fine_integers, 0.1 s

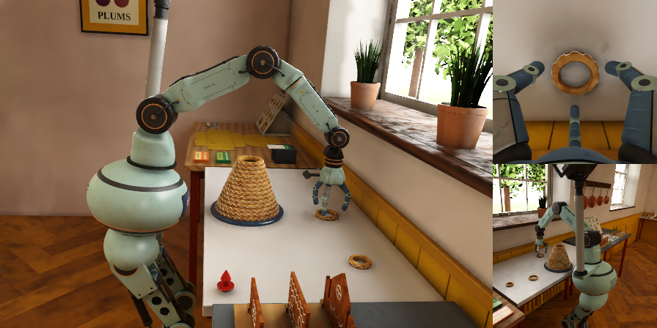R 569 -49 838, 0 0 -100, 50 87 0, 98, tips 0 -57 147, 49 28 147, -49 28 147. Base. Camera 134 -1335 1359, 10 96 -28, 99 -9 5
56892,-4892,83826,-8088,-30310,4,9790,0,-5729,14670,4935,2824,14673,-4923,2812,14652,0,0,0

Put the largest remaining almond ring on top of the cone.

56888,-4892,83523,-8090,-30307,1,9822,0,-5711,14672,4961,2848,14672,-4968,2774,14654,-12,-17,0
